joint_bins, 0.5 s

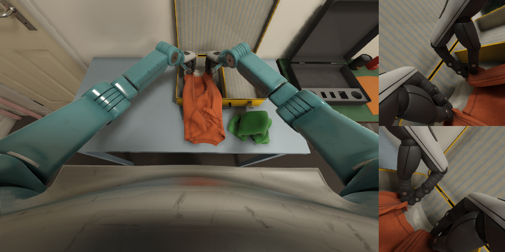R joints 60 17 -54 62 40 -44 16, 670 -94 65, 14 12 -98, 91 37 17, 0, tips 15 37 125, 22 52 126, 4 52 126. L joints 63 2 -53 49 41 -42 7, 668 -5 64, 12 -14 -98, -85 49 -17, 0, tips 15 -41 125, 21 -52 126, 5 -50 126. Torso joints 302. Base. Head 1 66. Camera 130 1 554, 41 0 -91, 1 -100 0

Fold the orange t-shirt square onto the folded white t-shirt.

128 126 130 114 144 146 109 0 128 128 128 128 128 128 128 128 128 131 123 132 108 148 144 103 1 128 128 128 128 128 128 128 128 128 128 128 128 128 128 128
